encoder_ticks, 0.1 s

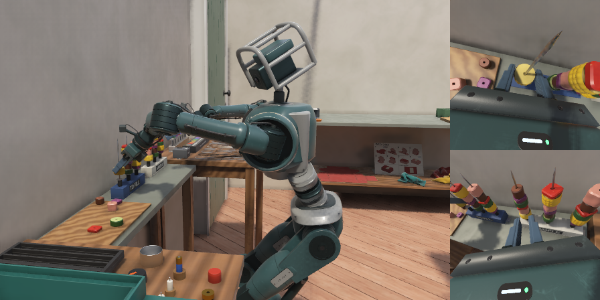R joints 102 80 -99 120 -111 35 28, 528 -281 951, 79 35 -50, 41 -91 -1, 16. L joints 107 22 -111 94 -119 64 84, 608 68 892, 68 1 -73, 1 -100 0, 41. Torso joints 259. Base. Camera -26 1418 1264, 17 -96 -21, -99 -17 0
3207,2962,924,3416,789,2447,2370,16,3268,2297,788,3113,693,2775,2999,41,259,0,0,2048

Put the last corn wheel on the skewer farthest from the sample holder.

3208,2962,925,3416,790,2448,2369,16,3251,2294,776,3113,671,2764,3017,39,258,0,0,2048
